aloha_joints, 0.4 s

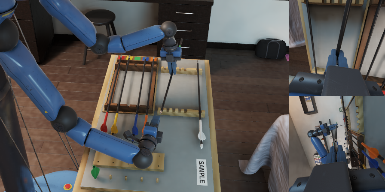R joints 9 24 50 90 -90 -16, 584 -70 175, 16 99 0, 0 0 -100, 7. L joints 10 32 76 3 -100 -106, 642 299 174, 15 -3 -99, -98 12 -15, 8. Torso joints 794. Base. Camera 626 -1285 1229, -6 79 -61, 100 9 1
[0.167, 0.559, 1.335, 0.052, -1.750, -1.851, 0.08, 0.159, 0.414, 0.871, 1.570, -1.568, -0.287, 0.08, 0.794, 0.000, 0.000, 0.000]

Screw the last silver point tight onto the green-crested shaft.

[0.165, 0.559, 1.333, 0.047, -1.749, -1.877, 0.00, 0.152, 0.415, 0.872, 1.571, -1.562, -0.285, 0.00, 0.794, 0.000, 0.000, 0.000]
